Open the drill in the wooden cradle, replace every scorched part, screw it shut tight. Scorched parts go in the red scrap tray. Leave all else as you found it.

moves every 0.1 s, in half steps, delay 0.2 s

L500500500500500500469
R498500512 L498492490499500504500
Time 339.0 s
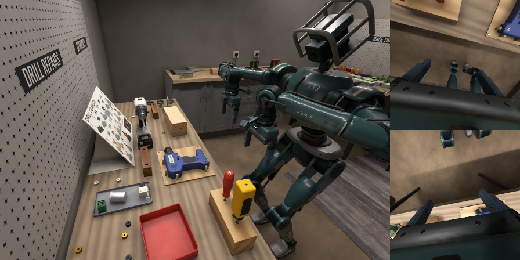C531 R552615471500600500529500404110e555570546 L561609385500600500470500595110e621565342

R495500530 L492482474497500508500
R490500553 L483468455496500514500
R485500575 L477456436495500521500
R483500586 L474450421492500525500
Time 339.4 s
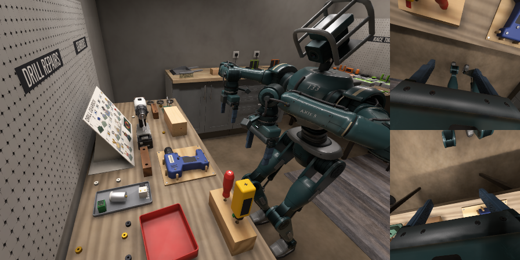C531 R551615477500600500529500404110e557570552 L559605380495600498470500595082e624564341

R485500587 L472448417492502527500
R487500573 L469450414492502527500
R490500555 L469454410492500529500
R493500533 L469462410492500529500e536498487
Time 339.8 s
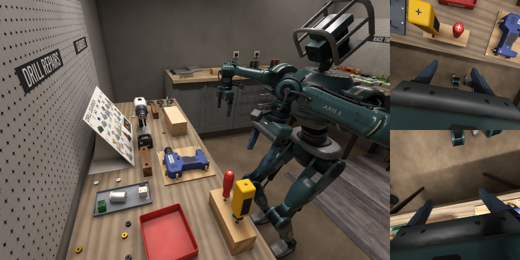C531 R548615495500600499529499404110e567572567 L553595362475597493471500596079e633563337

L469474412492500529500e538500488
L476494430492500523500e528510490
L487516455496500514500e524516491
L493520481497500506500
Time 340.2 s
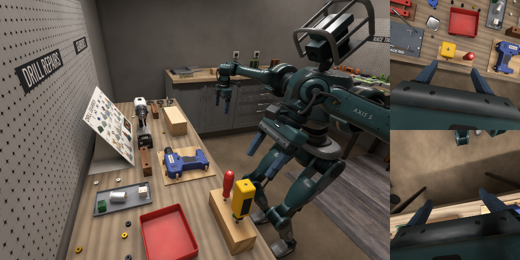C531 R547615499500600500529500404110e569572570 L547589344457589487471500596079e640564334

L497510495
L500504502500500502500
L500502500
hold
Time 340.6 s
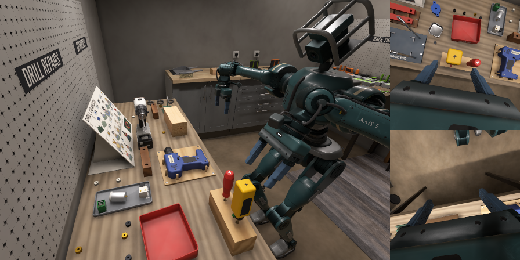C531 R547615499500600500529500404110e569572570 L546592341454588486471500596079e642565334

L496510497
L493524495
L489534492
L487534490500502500500
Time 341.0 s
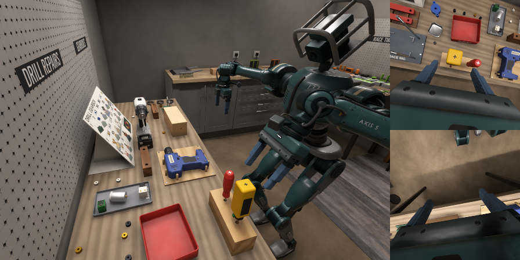C531 R547615499500600500529500404110e569572570 L546594340454588486471500596079e642566334

L485538492
L481542493
L473550492
L467558491
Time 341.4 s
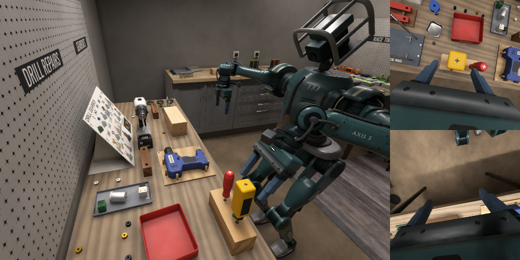C531 R547615499500600500529500404110e569572570 L542603339454588487472500596079e640569334

L471554492
L479540495
L488524496
hold
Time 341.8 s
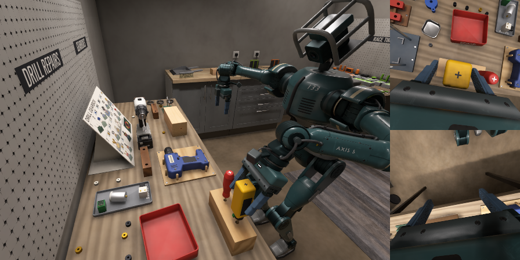C531 R547615499500600500529500404110e569572570 L536614337454588486472500596079e636572335

hold
L500500500500500500460
L500500500500500500460
L500500500500500498460
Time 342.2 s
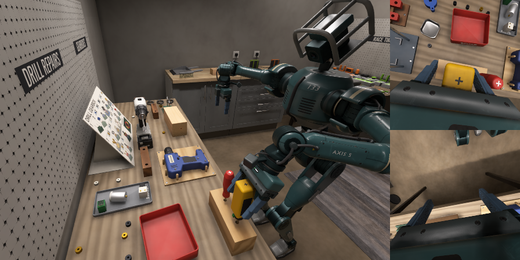C531 R547615499500600500529500404110e569572570 L536615337454588486472500596077e635573335

L500500500500500498460
L500500500500500500460
L500500500500500502460
L500500500500500500460
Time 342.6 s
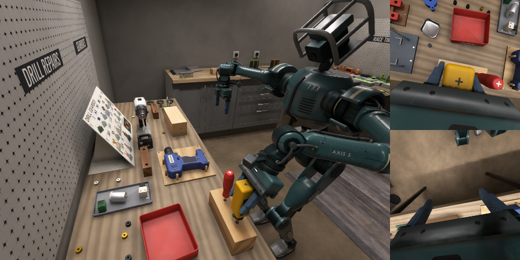C531 R547615499500600500529500404110e569572570 L536615336455588486472500596045e635573335

L500500502500500500490
L500500502500500500490
L500500500500500500490
L500500500
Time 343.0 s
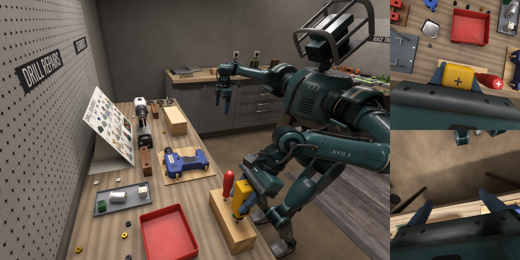C531 R547615499500600500529500404110e569572570 L536615337454588486472501596042e635573335

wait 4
L500484500
L500464500
L500440500e493476503
L502424500e497466504
L502420500
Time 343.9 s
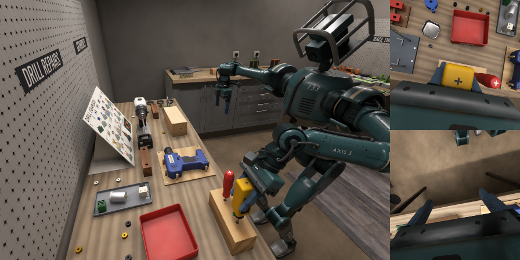C531 R547615499500600500529500404110e569572570 L536610336455588486472501596042e634570335

L500424500
L500440500
L500456502
L500478500
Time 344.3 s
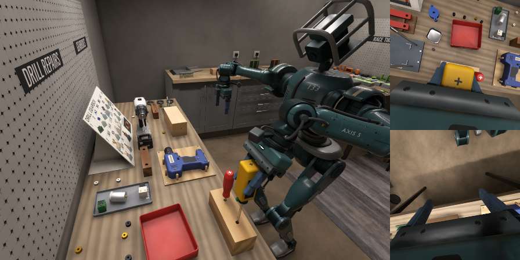C531 R547615499500600500529500404110e569572570 L536594336454588486472500596042e633565337

L500492500
hold
hold
R500496500e500488500 L500494500e500494500
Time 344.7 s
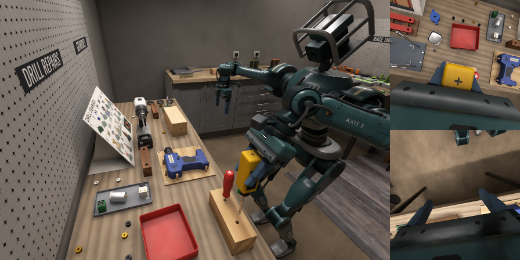C531 R547615499500600500529500404110e569572570 L536591336454588486472501596042e632564337

R500482500e500476500 L500480500e500480500
R500466502e500464500 L502464500e500464500
R502454502e500456500 L502452502e500456500
R502448500e500452500 L502446502e498452502
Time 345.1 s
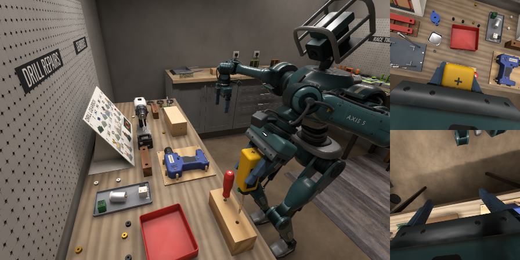C531 R547611499500600500529500404110e569568570 L536587336454588486472501596042e632560337

R500452500e498458498 L500450500e498456502
R500458500e498460498 L500456500e500458500
R500466500e500460500 L500464500e502460498
R500482500e500472500 L502480500e502474498
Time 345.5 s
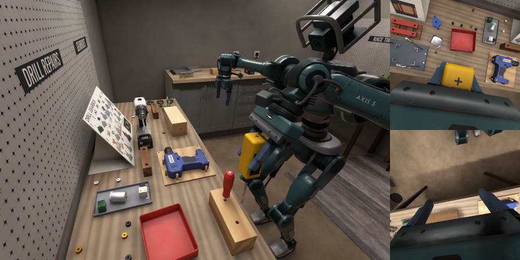C531 R547600499500600500529500404110e569558570 L536576336454588486472500596042e632550337

hold
hold
hold
hold
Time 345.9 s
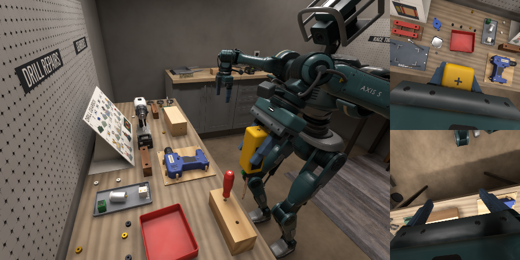C531 R547598499500600500529500404110e569555570 L536574336455588486472501596042e632547337

hold
B505498500
B517495500
R498502502 B531490500
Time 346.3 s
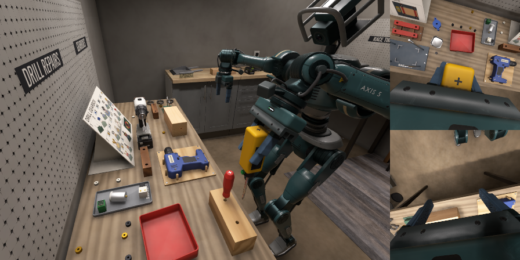C531 R546598499500600500529500404110e569555570 L536574336454588486472500596042e632547337

B544486500
B552484500
L498498502 B555483500
B553484500
